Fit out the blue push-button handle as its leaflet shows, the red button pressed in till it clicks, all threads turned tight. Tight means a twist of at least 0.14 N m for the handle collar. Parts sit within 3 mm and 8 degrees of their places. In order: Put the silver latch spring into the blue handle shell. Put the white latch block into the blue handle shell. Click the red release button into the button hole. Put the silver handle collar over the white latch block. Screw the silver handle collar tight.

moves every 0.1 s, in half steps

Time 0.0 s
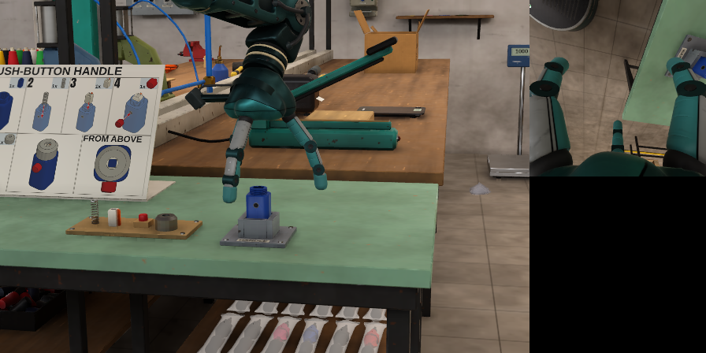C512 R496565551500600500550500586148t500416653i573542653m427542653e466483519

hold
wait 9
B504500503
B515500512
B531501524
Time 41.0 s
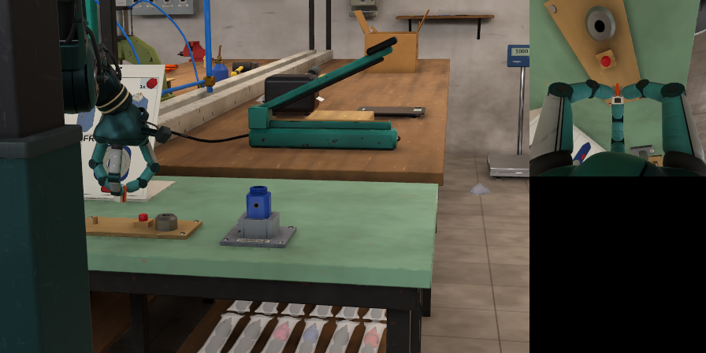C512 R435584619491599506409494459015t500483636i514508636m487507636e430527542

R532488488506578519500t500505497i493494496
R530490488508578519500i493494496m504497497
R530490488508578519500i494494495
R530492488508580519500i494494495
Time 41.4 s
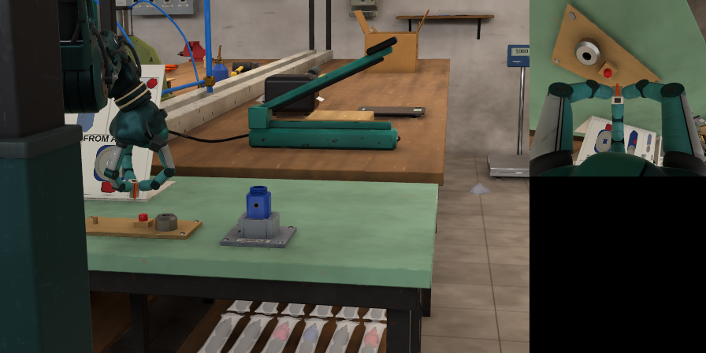C512 R441582617484597519402482512015t500483636i514508637m488507635e433528542

R531492492510578519500i494494495
R529494494512578518500i494494495
R530494496512578518500i494494495
R530494496514578518500i494494495
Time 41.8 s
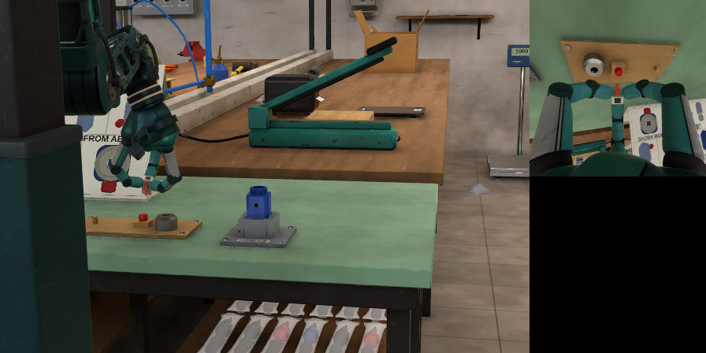C512 R447580616487593536427467559015t500483636i514508637m488507635e436528540

R530494496516578517500i494494495
R530494496516578517500i494494495
R532494498516578519500i494494495
R531494500516576519500i494494496m503497498
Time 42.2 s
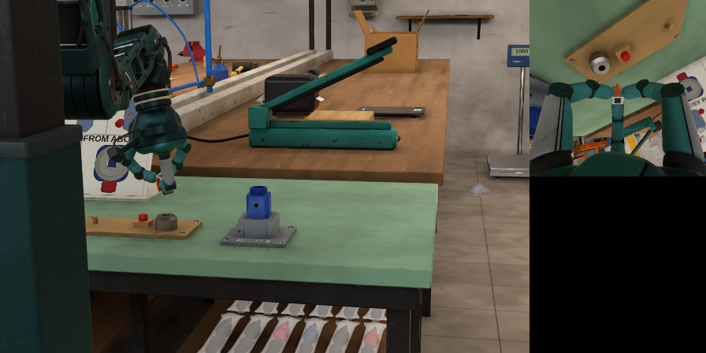C512 R454579616500587550473452583015t500483636i514508636m488507635e438529537

R531494500514576522500i494494496m503497498
R532494498512578522500i494494495m503497498
R532494496511578524500t500506496i494493495m503497498
R529492494509578525500i494493495m503497498
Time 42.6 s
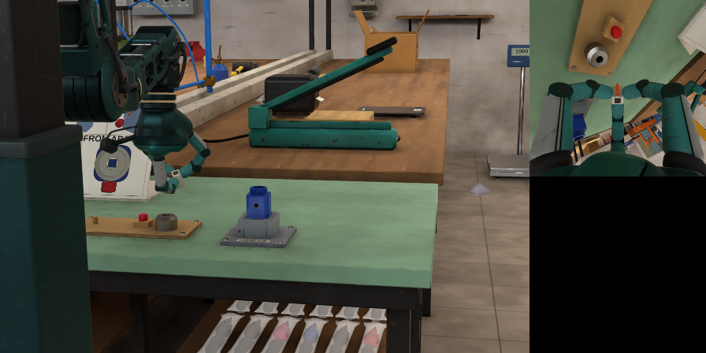C512 R461578615515583553527445579015t500483636i514508637m487507635e440530535

R529490492505576526500t500505497i494493495m503497498
R530490488503576528500i494493495m503497498
R530490486499576529500i494493495m503497498
R530492484495576529500i494493495m503497498
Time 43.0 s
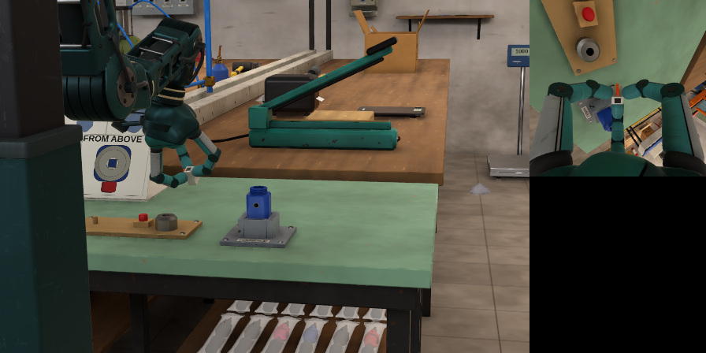C512 R467575612525587543573454550015t500483636i514508637m487507636e443529535

R530490486493576530500i494493495m503497498
R532490486493576530500i494493495m503497498
R532488488491576530500i494493495m503497498
R534490487491576530500i494493495m503497498
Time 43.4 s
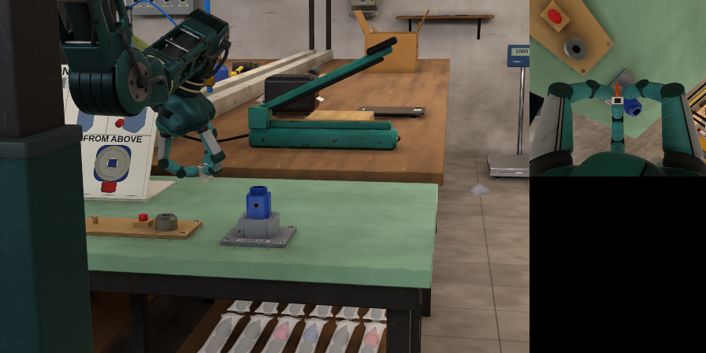C512 R473574609524594524596474505015t500483636i514508637m487507636e447528538

R537490491491574530500i494493495m503497498
R539492489492574532500i494493495m503497498
R543490490492574532500i494493495m503497498
R548492487493572530500i494493495m503497498
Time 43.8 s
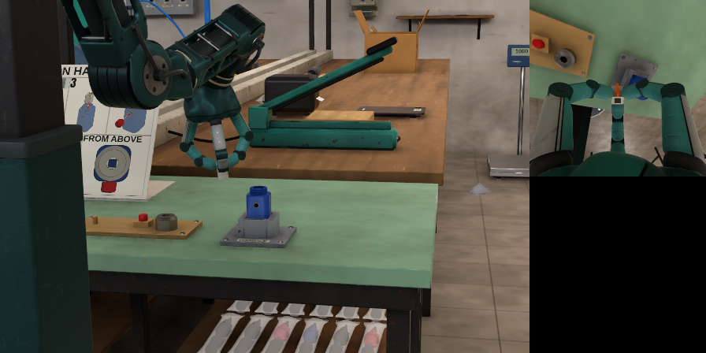C512 R481572607511599509589494455015t500483636i514508637m487507636e453526540

R562496484494558523500i494493495m502497498
R569502479497542517500i494493495m502497498
R560504483498522509500t500504497i495494496m501498499
R542504488i496495497m500499500
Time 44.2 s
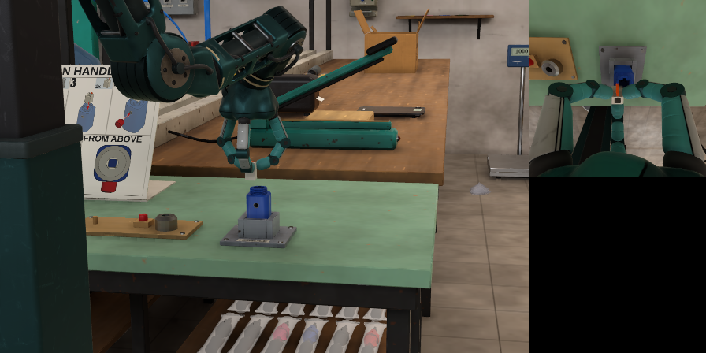C512 R493572603501600505575502434015t500483636i514508637m487507636e461524540

R522502496i496495497m500498500
Ri496495496m501498499
Ri495495496m501498499
Ri495495496m501498499
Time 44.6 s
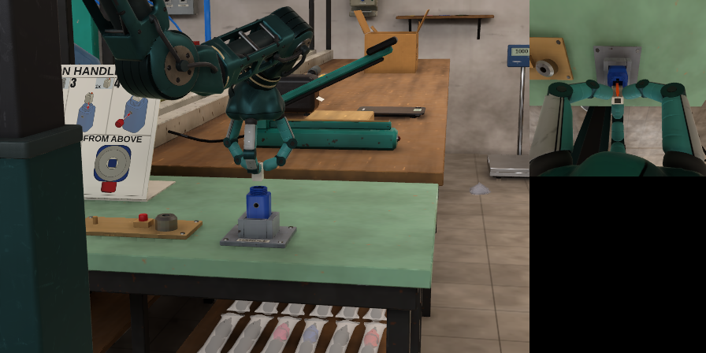C512 R495572603502600505575502434016t500483636i514508636m487508636e462523540

Ri495494496m501498499
Rt500505497i495494496m501498498
Ri495494496m501498498
Ri495494496m502498499
Ri495494496m501498499
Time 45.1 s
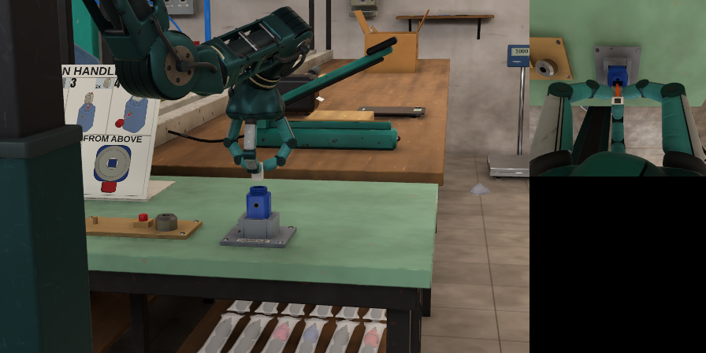C512 R495572603502600504575501434015t500483636i514508636m487508635e462523540

Ri495494496m502498499
Ri495494496m502497499
R502504500i495494496m502497499
R502508500498502500500i495494496m501498499
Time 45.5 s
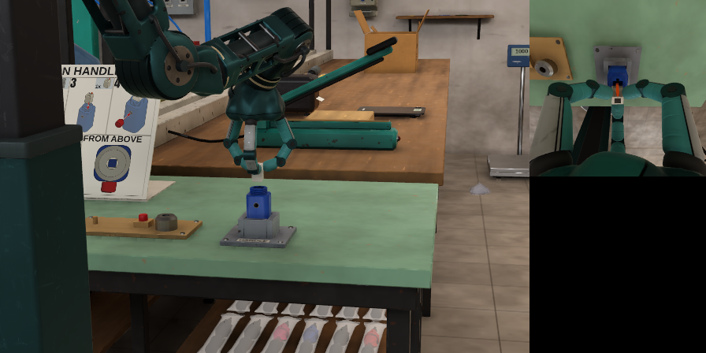C512 R495573602502600504575501434015t500483636i514508636m487507636e462523540

R500512502498502498500i495494496m501498499
R500512502498502498500i495494496m501498499
R500512502498502498500i495494496m501497499
R500512500i495494496m501497499
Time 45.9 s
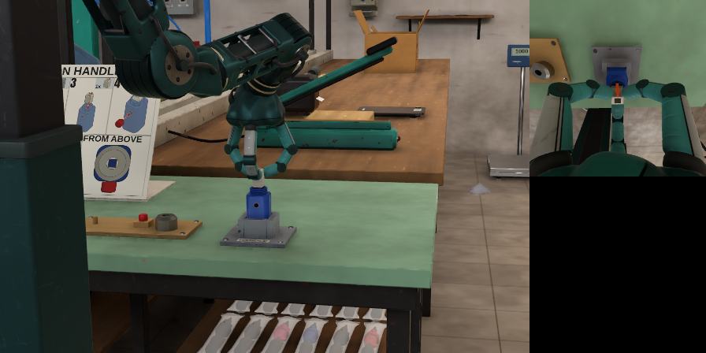C512 R495575603503600502574500433015t500483636i514508636m487507636e462523541

R500512500i495494496m501497499
R500512500i495494496m501497499
R500512500i495494496m501497499
R500510500t500504498i496495497m501498499
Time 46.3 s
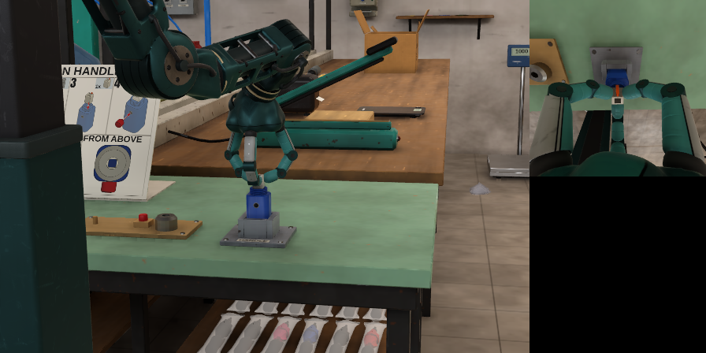C512 R495578603503600502574499433015t500483636i514508636m487508636e462523541

R500508500t500501499i498498499m500499499
R500502500t500499500i501500500m499500500
Rt500499500m499501500
Rt500498500i502501500m498501500
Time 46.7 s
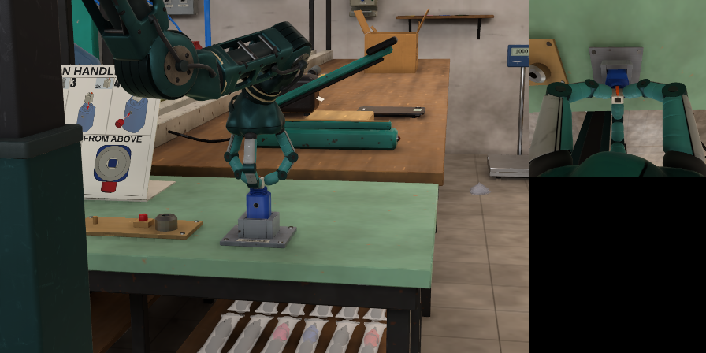C512 R495579603503600502574499433018t500482636i515509637m486508636e462523541

Rt500498500m497501500
Rt500497499i503502499m497502500
Rm497502500
Rt500499500i502501500
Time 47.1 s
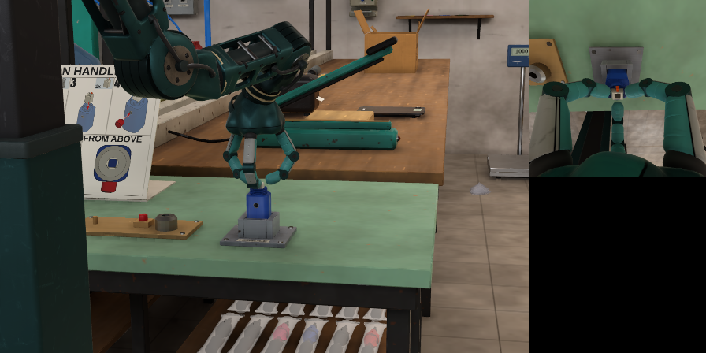C512 R495579603503600502574499433025t500479636i518511636m482510636e462523541

hold
Rt500500501
Rm499500501
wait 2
R492478501
R477462506
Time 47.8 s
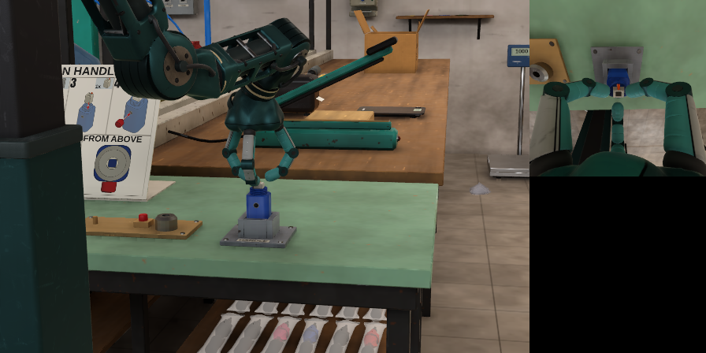C512 R494576603503600503574500433026t500479637i519511637m482511637e462523540

R439468520498496500500
R400492531498488500500t500501500i499500500m501500500
R377516540498474500500
R375534540498460502500
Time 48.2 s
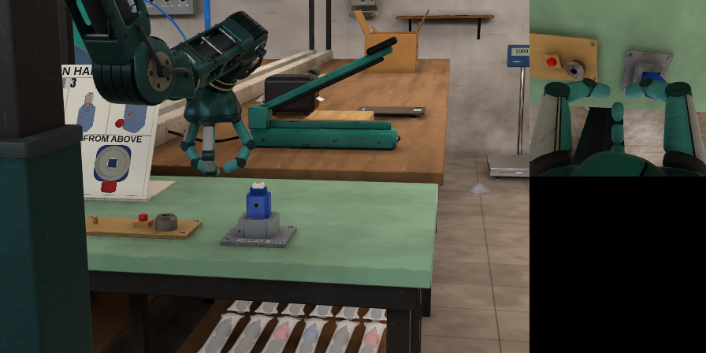C512 R474575609503600502582499443025t500479637i518510637m482510637e454525542

R377542540496448503500
R383544536497444505500
R394542532497454505500
R411538527498468502500
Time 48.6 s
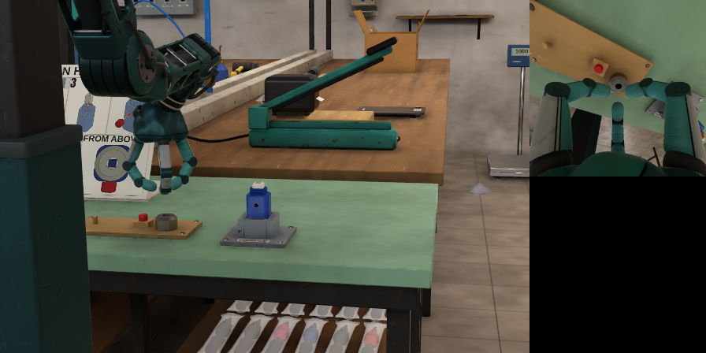C512 R451584617501600499596499474025t500479637i518510637m482510637e448523549

R437530520500484502500
R461520511
R483510505
R494504501
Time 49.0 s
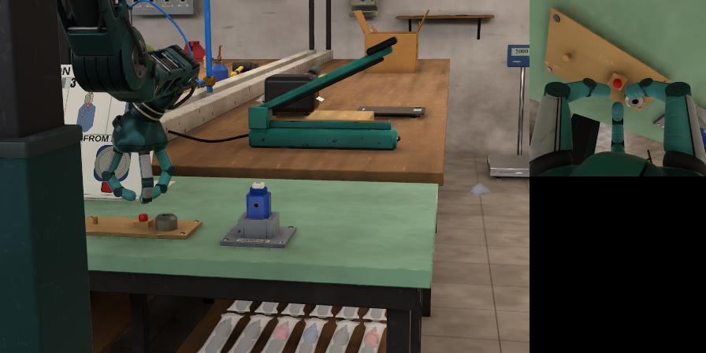C512 R444588619500600499598500478025t500479637i518510637m482510637e445522552

hold
hold
R500500500500498500500
hold
hold
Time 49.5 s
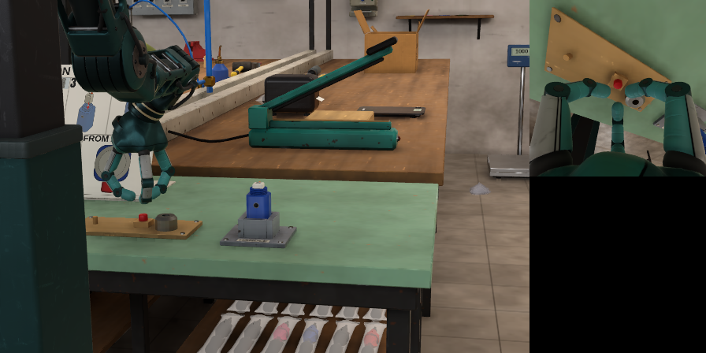C512 R444588619500600499598500479025t500479637i518510637m482510637e445522552

R502518498
R502536498502502500500
R500540498
R500532500
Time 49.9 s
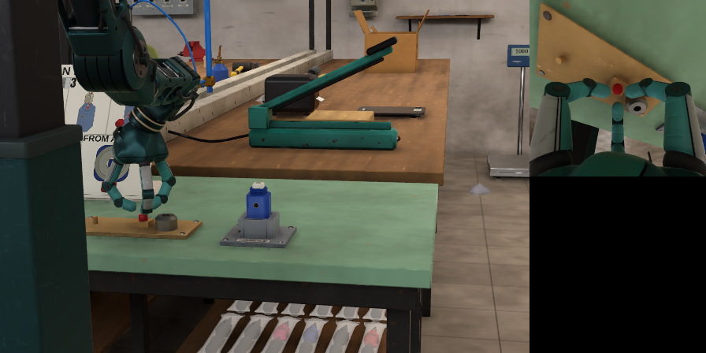C512 R444594619500600500598500478025t500479637i518510637m482510637e445522552

R500518500
hold
hold
Rt500503500i498499500m503499500
Rt500505500i496497500m504497500
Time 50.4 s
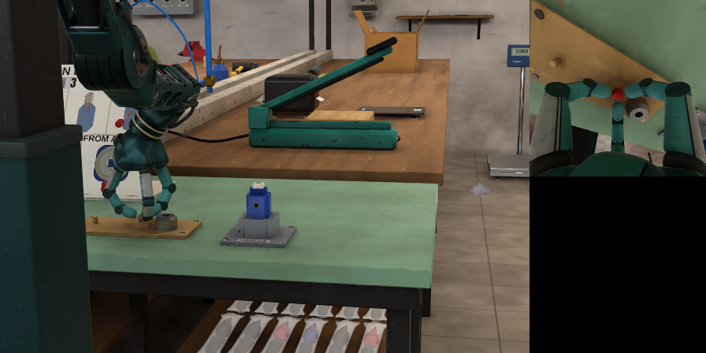C512 R444596619500600500598500478024t500480636i518510637m483510637e445521553

Rm505497500
Rt500504500i496497500m505497500
Rt500504500i495497500m505497500
Rt500504500m505497500
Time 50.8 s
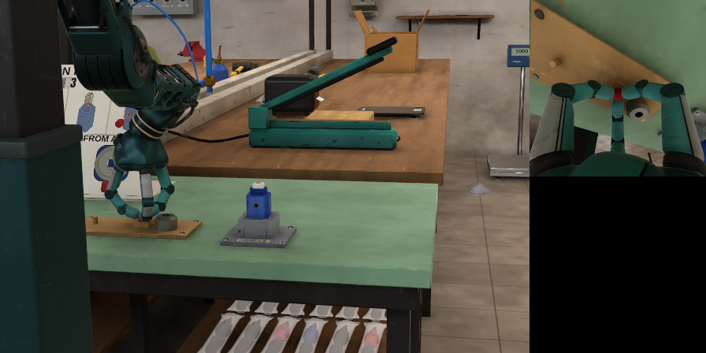C512 R444596619500600500598500478012t500486637i513507637m488507637e445521553

Rt500500499i499499498m502499498
Rt500502497i496498496m504498496
Rm505497495
Rm504498497
Ri496497497
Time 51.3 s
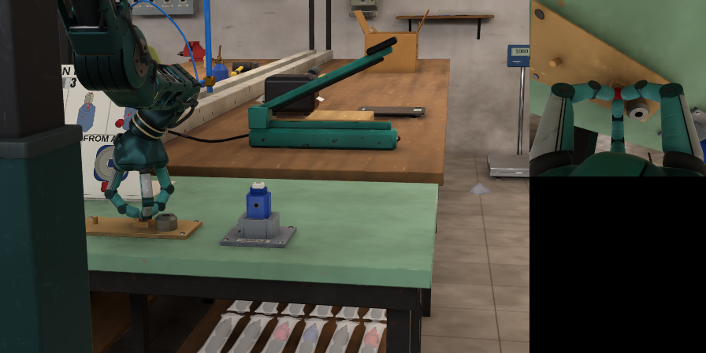C512 R444596619500600500598500478011t500486636i512507636m489506636e445521553

hold
hold
R500476500
R504452499502498500500
R524434485520486500500
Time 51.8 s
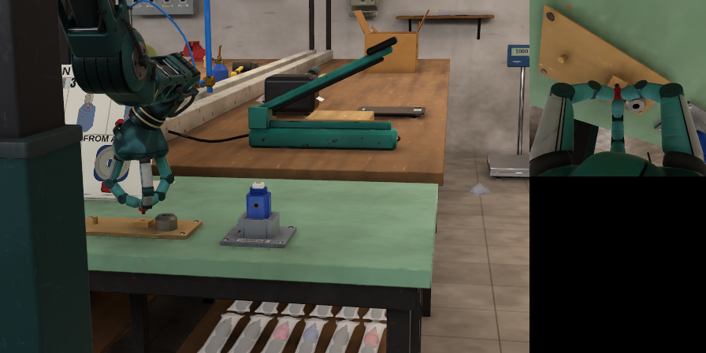C512 R444590619500600502598500479011t500486636i512507636m489506636e445522551

R547436467539476501500
R565458447557468497500
R572482440566468494500
R575498435571474489500
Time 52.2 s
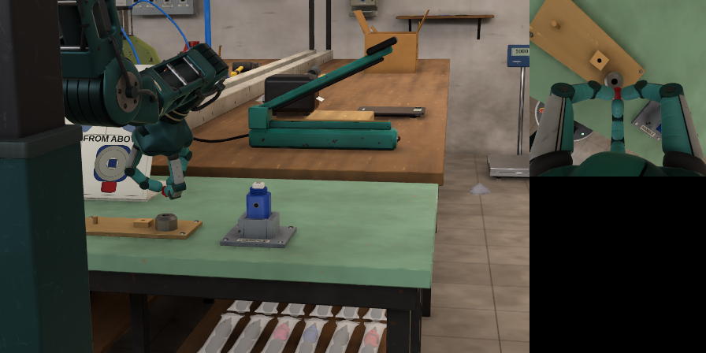C512 R457582609498591542600501501011t500486636i512507636m489506636e445530531

R576502437575482486500
R572502438576490480500
R572502438577496475500
R572504440574500470500
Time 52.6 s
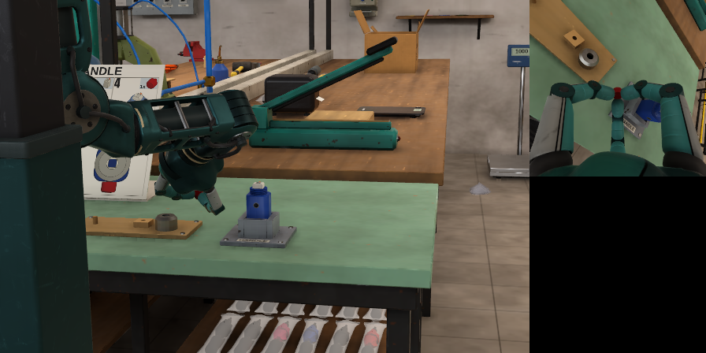C512 R472581598505557582599485505011t500486636i512507636m489506636e437534512

R572506442571504466500
R573506443565506457500
R570508450558508452500
R561518476545508459500
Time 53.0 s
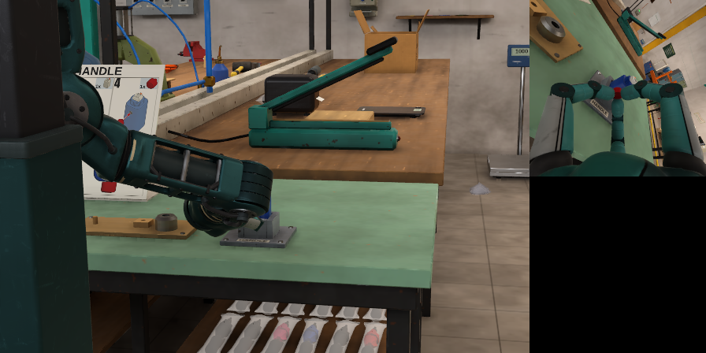C512 R487581587518512598590458489011t500486636i512507636m489506636e436534510

R550528505531506468500
R531528523515504481500
R515522526
R503512518
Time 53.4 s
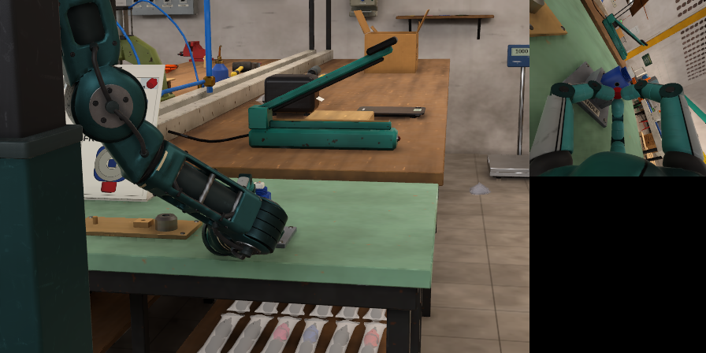C512 R492585591521500598585450482011t500486636i512507636m489506636e449532515

R501504506
hold
hold
hold
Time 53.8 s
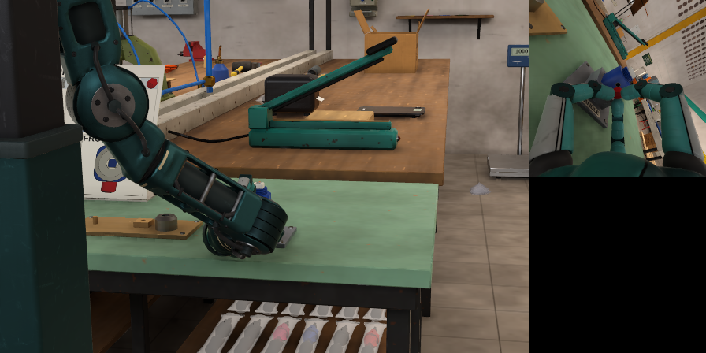C512 R492586591521500598585450482011t500486636i512507636m489506636e450532515

hold
hold
R498500502
R501500508i496496497m504497497
R504500511i496496497m504497497
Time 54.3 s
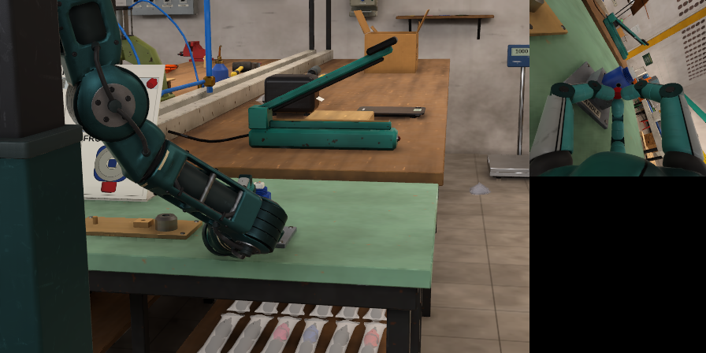C512 R492586592521500598585450482011t500486636i512507636m489506636e450532515

R504500511i496496497m504497497
R504500511i496496497m504497497
R504498511i496496497m504497497
R504498511i496496497m504497497
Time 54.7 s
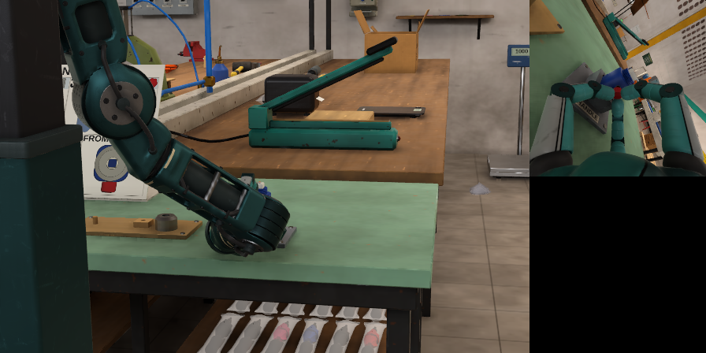C512 R493586594521500598585450482011t500486636i512507636m489506636e451532517

R502500512500500502500i496496497m504497497
R502500512i496496497m504497497
R502500512i496496497m504497497
R502500510i496496497m504497497
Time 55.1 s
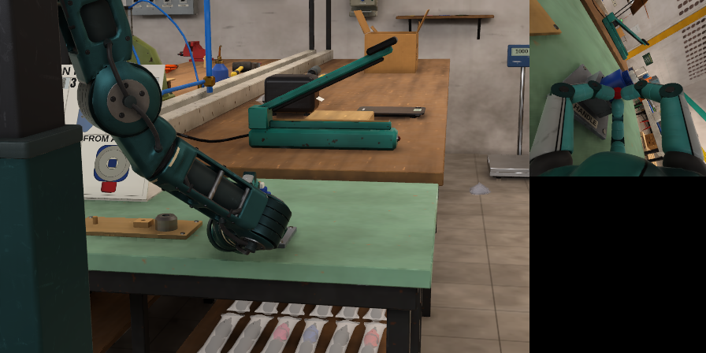C512 R494586597521500598585451482011t500486636i512507636m489506636e453531518

Ri496496497m504497497
Ri496496497m504497497
Ri496496497m504497497
Ri496496497m504497497
Ri496496497m504497497
Ri497496498m503497498
R500502502t500501499i498498499m502499499
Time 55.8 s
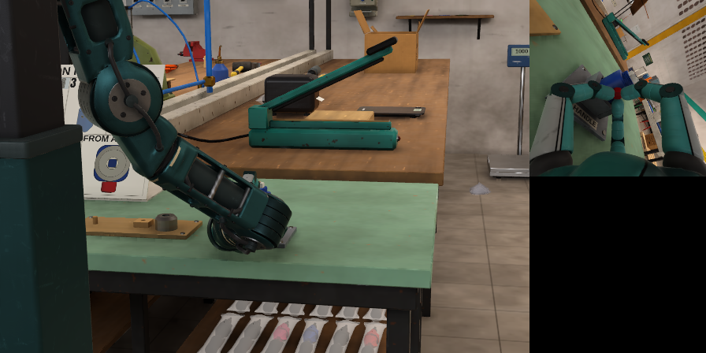C512 R494585597521500598585451482011t500486636i512507636m489506636e453531518

R500502500t500499500i501500500m499500500
R499500492
R497498482
R490490467497496493500t500497500i503501500m496502500
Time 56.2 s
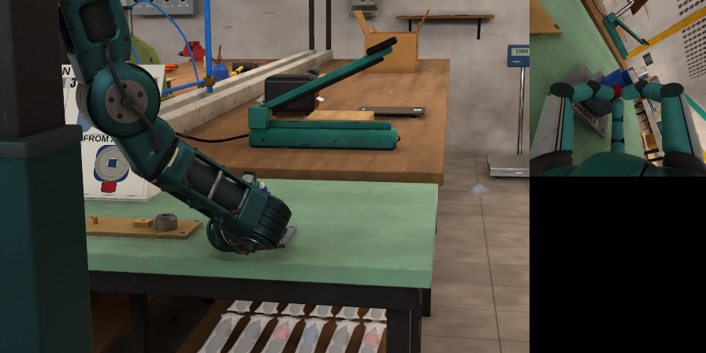C512 R494586595521501598585451482012t500485636i513507636m489507636e452532517

R483478454491492483500t500498500i501501500m497501500
R477478466478482470500t500493501i506503501m493504501
R474484493467474453500t500489501i510506501m490506501
R474492515459468443500t500486501i513508500m487508500
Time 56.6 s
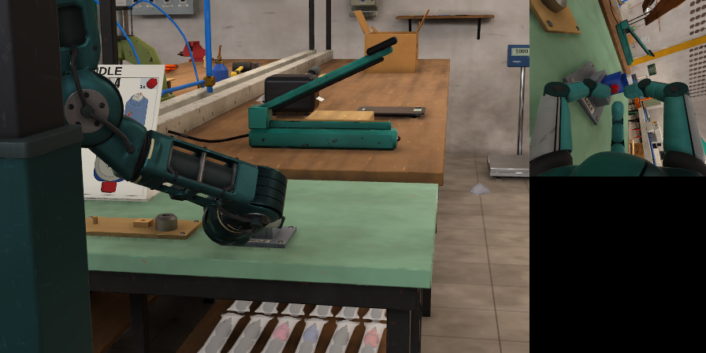C512 R489582589510512599574433500026t500478636i518510636m482510636e441534512

R474496523456466441500t500490501i510506500m490506500
R476496525458466441500
R476496523460464440500t500498500
R474496523463460442500
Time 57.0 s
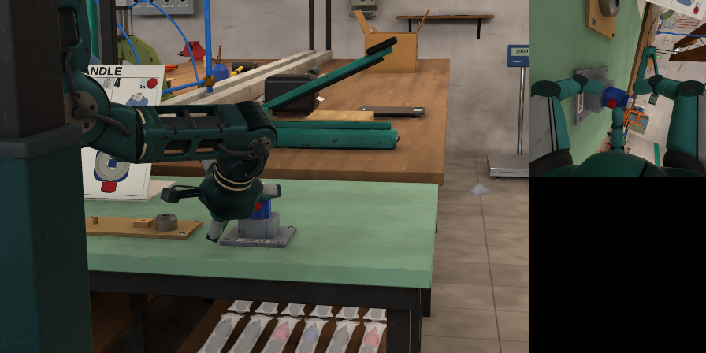C512 R484582594497540592536415538048t500468637i528516636m472516636e437534511

R474496523463458444500t500500499
R474498525463454444500
R474498525463452446500
R474498525464450448500
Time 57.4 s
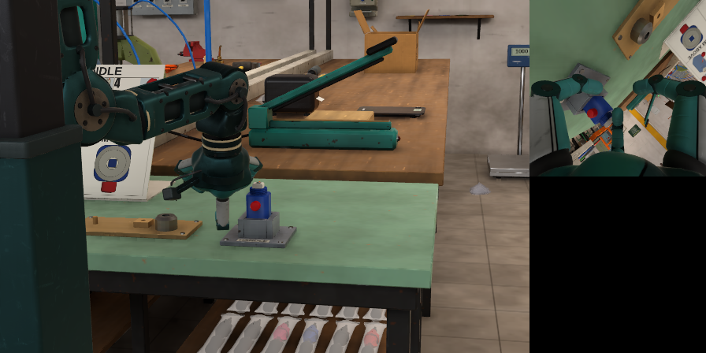C512 R478582598491565576486424563048t500468636i528516637m472516636e439534515

R472498526462448452500
R469500528461446454500
R467500531460444459500
R467500533458442463500
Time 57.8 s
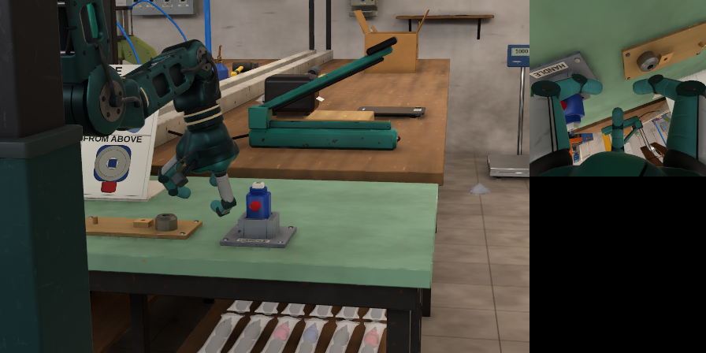C512 R472583603491585551440454566048t500468636i528516637m472516636e441532525

R466500533457442467500
R461500532456440472500
R459502530455440476500
R457504531458444482500
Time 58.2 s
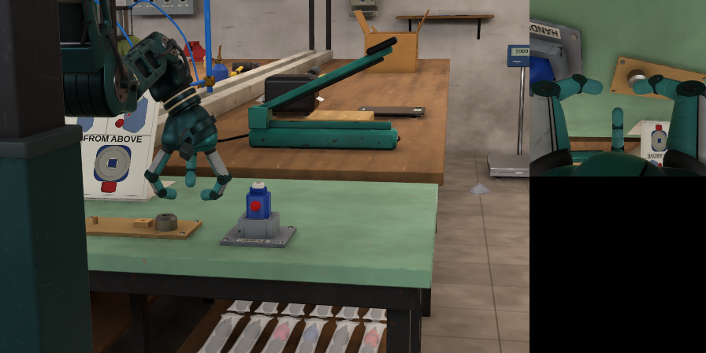C512 R464583609495598518410487542048t500468636i528516637m472516636e439528541

R453510529464454484500
R456514525478470490500
R465516517491486496500
R479512508
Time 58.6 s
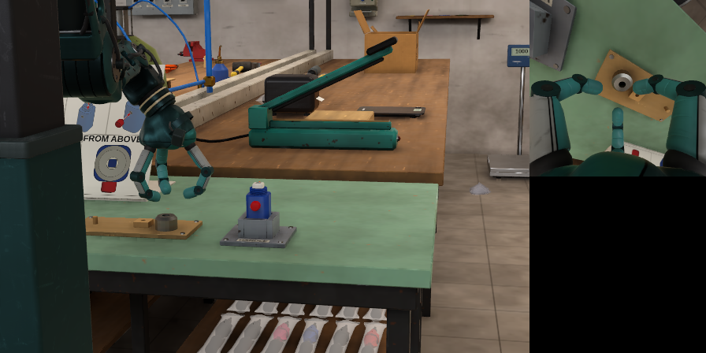C512 R456586614501600500402501521048t500468636i528516637m472516636e436523551

R492506501
hold
R500500500
hold
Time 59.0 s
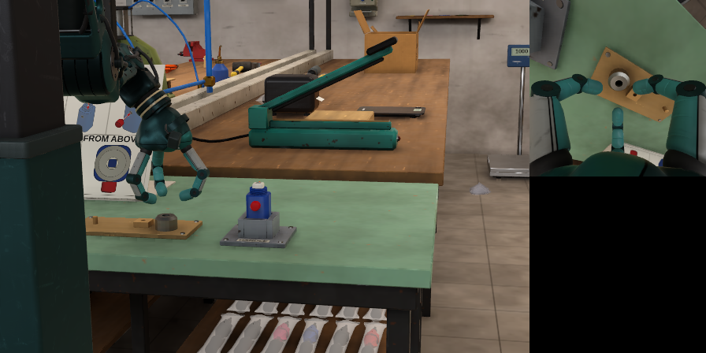C512 R455587614500600500402500521048t500468636i528516637m472516636e435523552

hold
hold
R500518498
R499534496
R499542496
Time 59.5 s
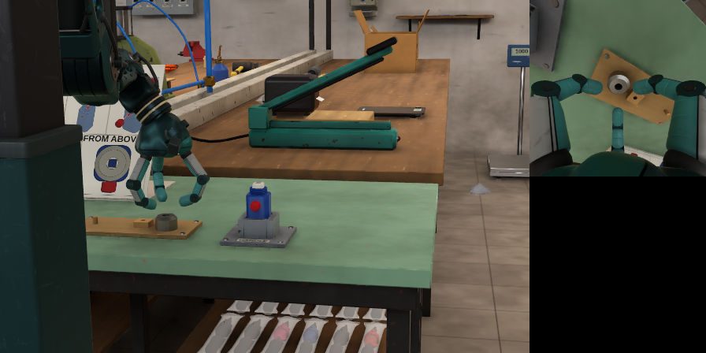C512 R455590613500600500402500521048t500468636i528516637m472516636e435523552

R498538498
R498534498
R500528498
R500516500500502502500
